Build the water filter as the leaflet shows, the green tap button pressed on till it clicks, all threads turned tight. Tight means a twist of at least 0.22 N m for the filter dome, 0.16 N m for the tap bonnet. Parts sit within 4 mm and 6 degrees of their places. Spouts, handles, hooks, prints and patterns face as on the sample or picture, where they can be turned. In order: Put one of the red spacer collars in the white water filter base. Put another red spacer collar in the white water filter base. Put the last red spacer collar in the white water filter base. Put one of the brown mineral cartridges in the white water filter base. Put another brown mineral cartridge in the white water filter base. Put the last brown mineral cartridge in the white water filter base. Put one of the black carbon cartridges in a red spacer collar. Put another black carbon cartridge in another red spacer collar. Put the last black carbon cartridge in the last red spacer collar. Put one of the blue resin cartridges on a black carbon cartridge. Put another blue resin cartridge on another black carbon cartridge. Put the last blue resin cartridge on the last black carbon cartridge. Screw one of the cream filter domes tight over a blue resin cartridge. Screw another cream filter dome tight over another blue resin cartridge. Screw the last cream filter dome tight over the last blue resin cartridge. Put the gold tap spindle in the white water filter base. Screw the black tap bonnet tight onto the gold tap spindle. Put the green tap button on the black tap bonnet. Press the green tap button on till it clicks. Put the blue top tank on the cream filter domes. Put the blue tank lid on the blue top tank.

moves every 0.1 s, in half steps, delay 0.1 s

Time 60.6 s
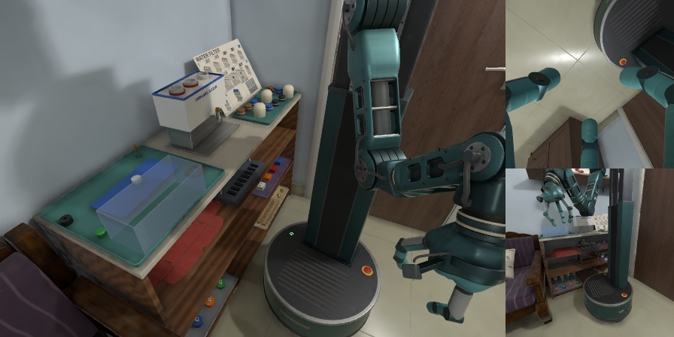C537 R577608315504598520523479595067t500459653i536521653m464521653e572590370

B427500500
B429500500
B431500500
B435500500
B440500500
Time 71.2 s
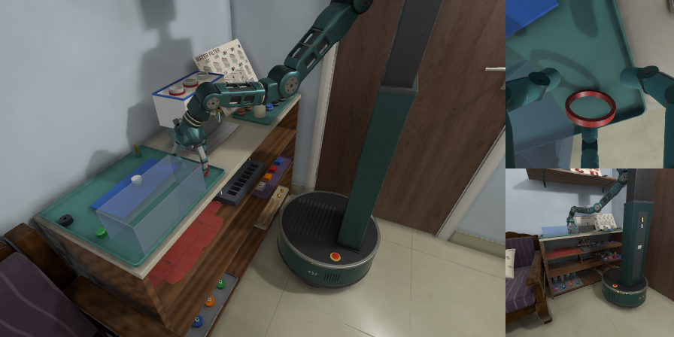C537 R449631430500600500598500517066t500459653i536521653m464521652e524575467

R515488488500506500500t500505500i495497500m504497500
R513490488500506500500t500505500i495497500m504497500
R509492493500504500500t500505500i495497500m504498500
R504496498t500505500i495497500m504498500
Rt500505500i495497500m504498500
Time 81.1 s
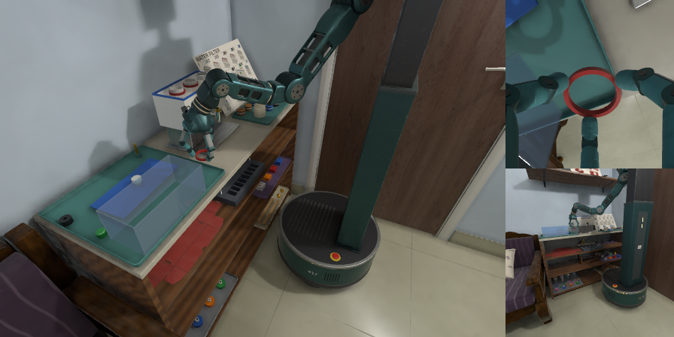C537 R456620437497600500599503513054t500468652i532519652m468518652e530582471

R515420585502524502500
R511422585502522500500
R509422586500522500500
R507422586500522500500
R505424588502522500500
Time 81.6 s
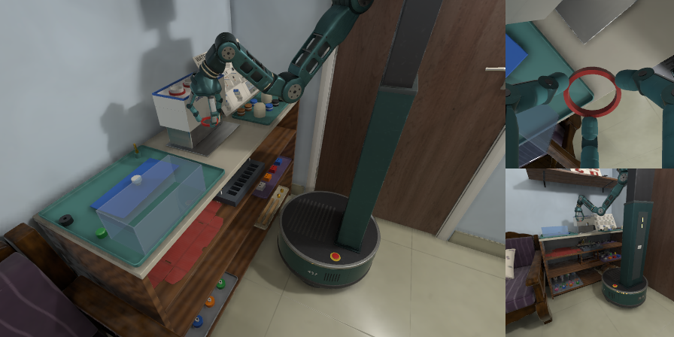C537 R460600458495600501600505492054t500468652i532519652m468518652e529583477

R500428593502522500500
R494434596500522500500
R487446601500522498500
R477458604500524498500
R467468607500524498500
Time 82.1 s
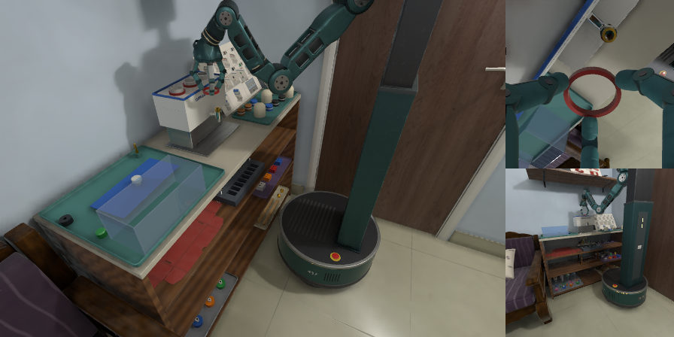C537 R460582483495600501596505473054t500468652i532519652m468518652e519577486

R461478608499524496500
R459486606499522496500i493497498m508497498
R459492604498522496500i493497498m508497498
R461496602498522498500i493497498m508497498
R469504585500518498500i493497499m508497498
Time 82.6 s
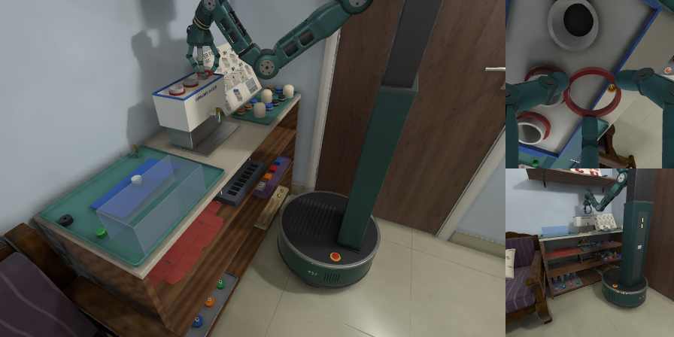C537 R450577511499600501588501453054t500468652i532519652m468518652e510569501

R479514559500512498500i493497499m508497498
R488516530500508500500i493498499m508497498
R495508511i493497498m508498498
Ri492497498m508498498
Ri492498498m508498498
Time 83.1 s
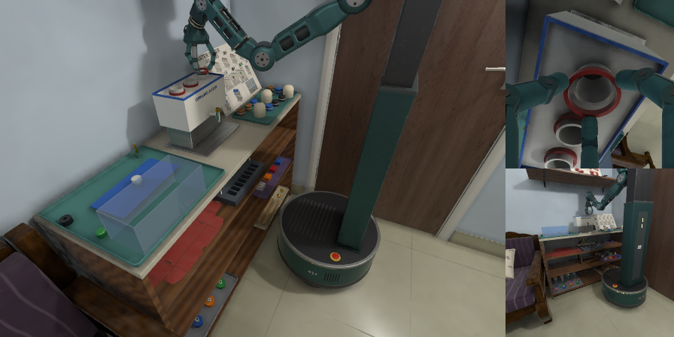C537 R445579524500600500583500444054t500468652i532519652m468518652e508565508

Ri493498498m508498498
R502504498i493498498m508498498
R503508496i493498498m508498498
R503510496i493498498m508498498
R502508498i492498498m508498498
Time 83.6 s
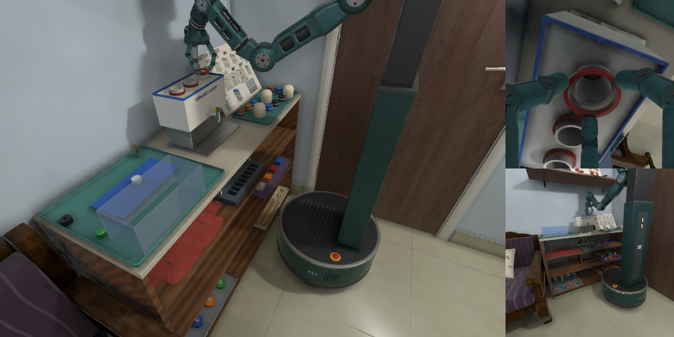C537 R445580524500600500583500444054t500468652i532519652m468518652e509566508

R500506500i492498498m508498498
R500504502i492498499m508498498
R500506502i492498499m508498498
R500506500i492498499m508498498
R500506500i492498498m508498498
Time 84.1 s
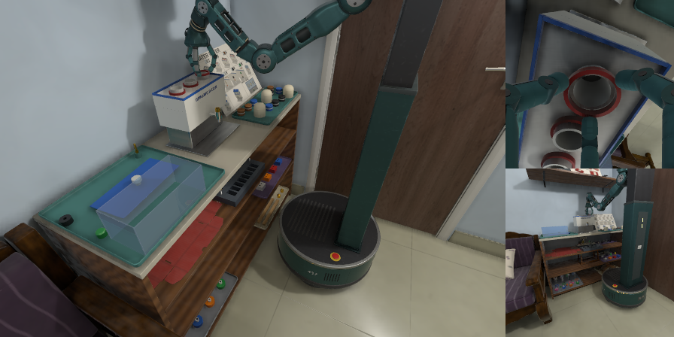C537 R446581524500600500583500444054t500468652i532519652m468518652e510567508

Ri492498498m508498498
Ri492498498m508498498
Ri492498498m508498498
Ri492498498m508498498
R500500500i492498498m508498498
R500504500i492498498m508498498
R500510500i492498498m508498498
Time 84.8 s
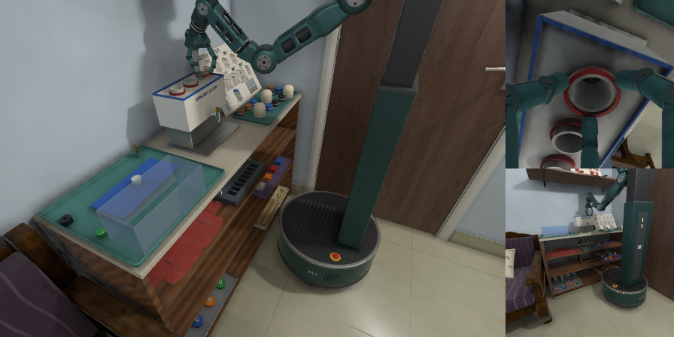C537 R446582524500600500583500444054t500468652i532519652m468518652e510567508

R500512500i492498498m508498498
R500512500i492498498m508498498
R500510500i492498498m508498498
Ri492498498m508498498
R500504500i492498498m508498498
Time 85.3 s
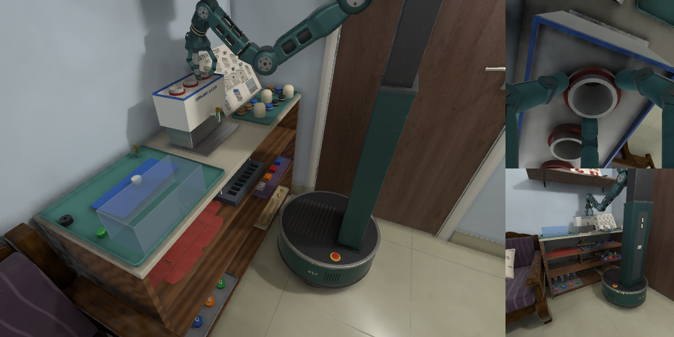C537 R446585524500600500583500444054t500468652i532519652m468518652e511569507

Ri492498498m508498498
Ri492498498m508498498
Ri492498498m508498498
Ri492498498m508498498
Ri492498498m508498498
Rt500502499i496499499m504499499
Rt500499500i499500500m501500500
Ri501500500m499500500
Rt500499500i501501500m499501500
Rt500498500i502501500m498501500
Rt500497500i503501500m497501500
Rt500493500i504502500m496502500
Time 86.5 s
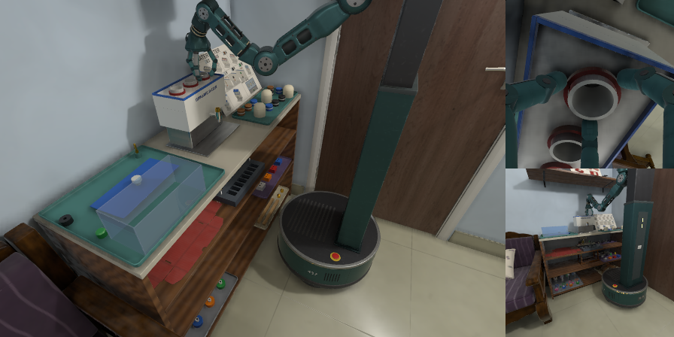C537 R446586524500600500583500444059t500465652i534520652m466520652e511569507

Ri502501500m498501500
hold
hold
R500490500
R500472500
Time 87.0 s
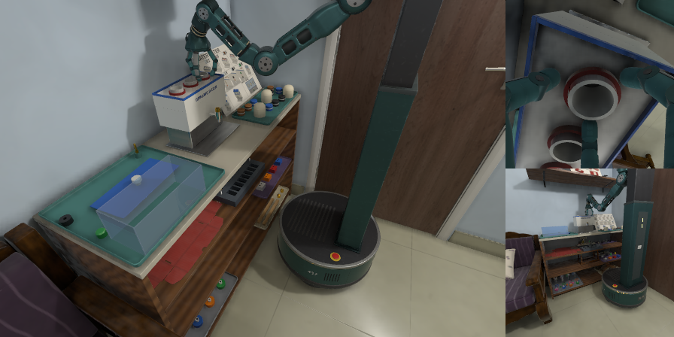C537 R446585524500600500583500444067t500459652i537521652m464521652e511569507

R509452509500504500500
R523442525498510500500
R542458547498518502500
R559492569498526502500
R571524582496532502500
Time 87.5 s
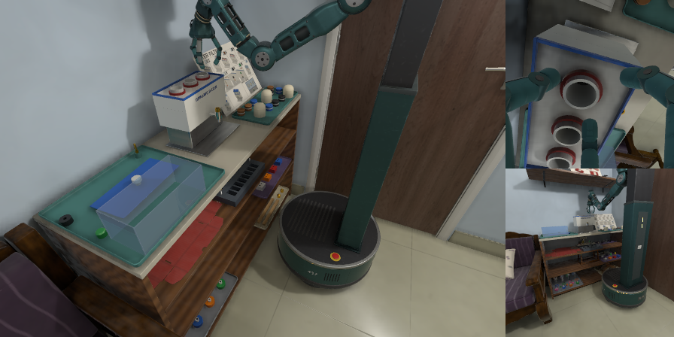C537 R452575531498600499577501437067t500459652i537521652m464521652e509566511

R573536583496534502500
R574546573500536502500
R571560564502538500500
R567574552502540498500
R564582542499540496500
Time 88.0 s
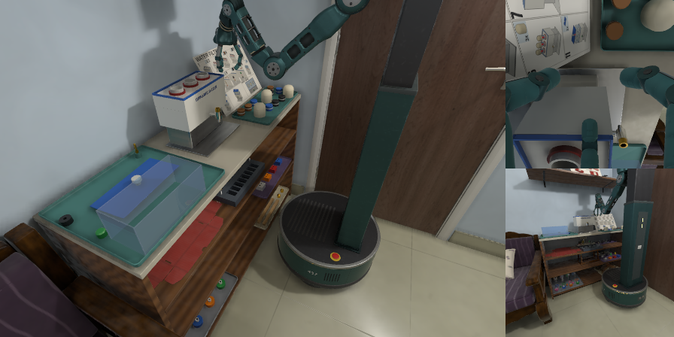C537 R471587550496600499553501415067t500459652i537521652m464521652e522578520

R563588536499538496500
R563590534501538496500
R561590533501538496500
R558588529501538496500
R545576524502530498500
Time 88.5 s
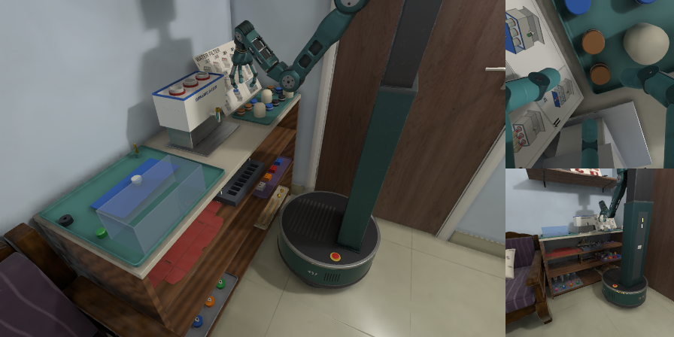C537 R487610559499600500520500402067t500459652i537521652m464521652e538590518

R528558517502518498500
R513536506500508500500
R504516501
hold
hold
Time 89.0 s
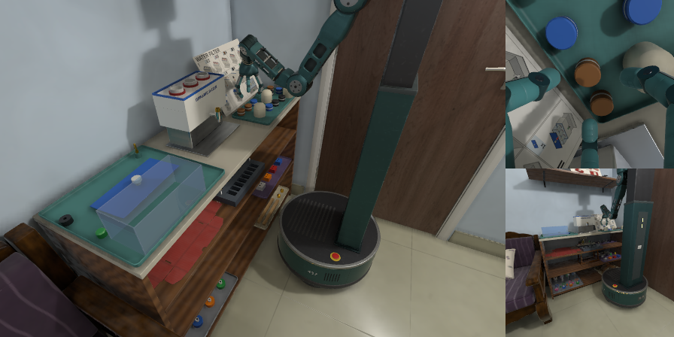C537 R493621562499600500508500400067t500459652i537521652m464521652e546594517

hold
R498504498t500505500i495497500m505497500
R496510499500500498500t500511500i490494500m509495500
R496514499t500504499i495497499m505497499
R496512501t500514496i482490494m518489494
R498512500t500503500i498499500m503499500
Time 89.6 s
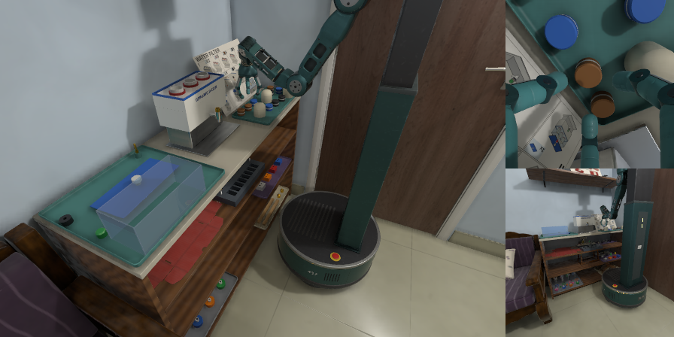C537 R492623562500600500508500400051t500466652i529517652m471517652e545594517

R498512500t500506499i492496498m507496498
R498518498t500516495i481489492m518490492
R498526498t500498501i503502502m496502502
R498538498
R500546500
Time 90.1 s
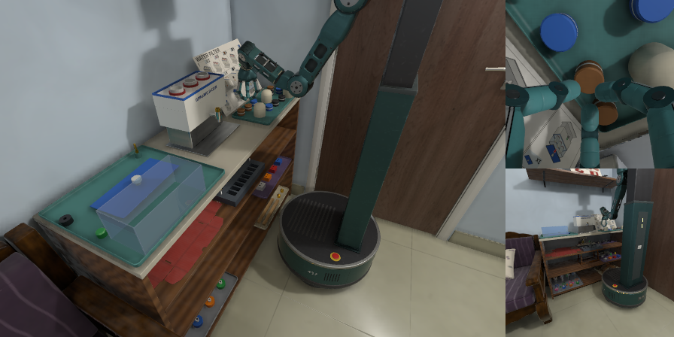C537 R491628562500600500508500400025t500477650i517510649m483510649e546595516

R500542500
R500532500
R500518500
R500506500502500500500
hold
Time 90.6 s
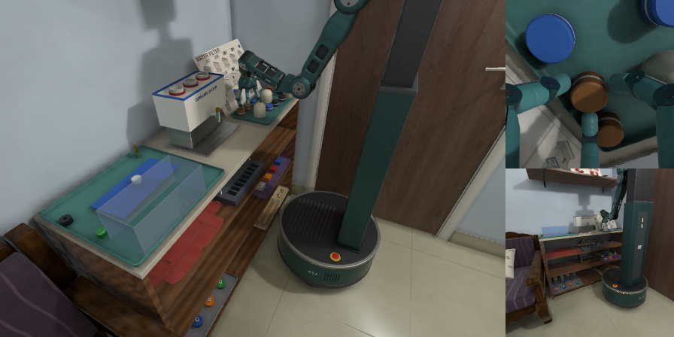C537 R491636562500600500508500400044t500470652i526515653m473515652e549596515

hold
Rt500502500i497498500m502499500
Rt500504500i495497500m504497500
hold
Rt500504500i495497500m504497500
Rt500504501i495497500m504497500
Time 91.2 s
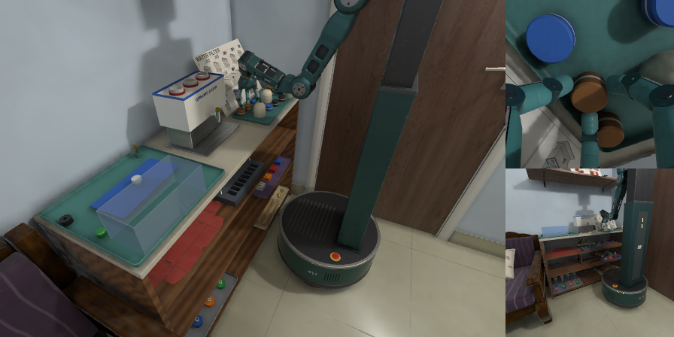C537 R491636562501600501508500400037t500473652i523513653m476514653e549596514

Rt500499500i499499499m501499499
Rt500504498i493496497m507496497
Rt500510495i487492493m513492493
R500498500t500513494i483490491m517490492
R500482500t500512495
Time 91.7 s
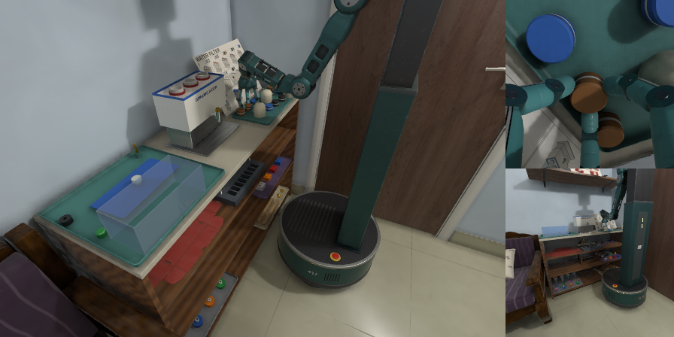C537 R491636562501600501508500400032t500475652i520512652m479512652e549596514

R500462500i484491492m516491493
R494438497500498500500
R485420492500494500500
R467410482500486500500
R454410474500480500500
